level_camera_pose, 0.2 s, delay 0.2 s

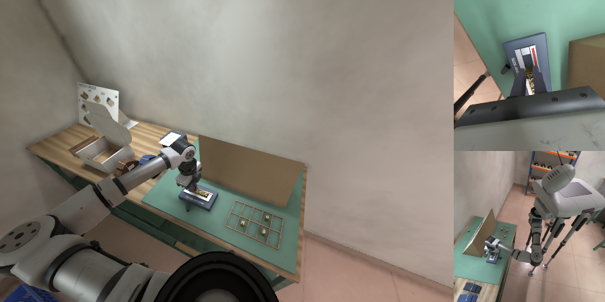R -149 577 385, -1 100 0, 40 0 92, 15. Base. Head -9 43. Camera 1478, 0 68 73, 100 0 0
R463644346499600500540500592015 B500500500 E500500

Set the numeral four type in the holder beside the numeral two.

R463647346499600500540500592009
